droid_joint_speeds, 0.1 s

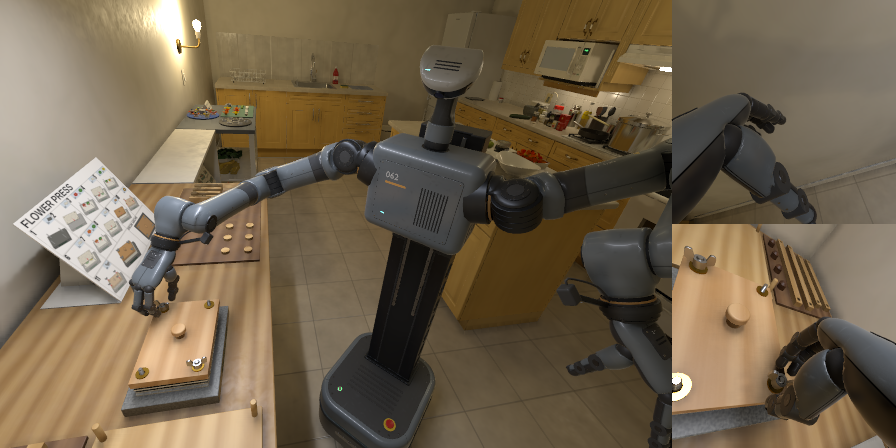R joints 16 61 -13 100 59 -62 7, 610 -393 957, 0 0 -100, 97 24 0, 35, tips 17 21 124, 26 72 125, 6 72 124, -13 40 67. L joints 61 136 -60 130 -97 72 -99, 379 443 1116, -1 0 -100, -50 -87 1, 96, tips 17 13 122, 29 -106 123, 6 -107 125, -18 -107 121. Torso joints 693. Camera 839 223 1548, -72 -45 -53, -57 82 8

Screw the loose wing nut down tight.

[0.00, 0.00, 0.00, 0.00, 0.00, 0.00, 0.00, 0.72, 0.000, 0.020, -0.001, 0.000, -0.020, 0.000, 0.000, -0.020, 0.000, 0.000, 0.000, 0.000, 0.00, 0.00, 0.00, 0.00, 0.00, 0.00, 0.00, 0.00, 0.000, 0.000, 0.000, 0.000, 0.000, 0.000, 0.000, 0.000, 0.000, 0.000, 0.000, 0.000, 0.000]
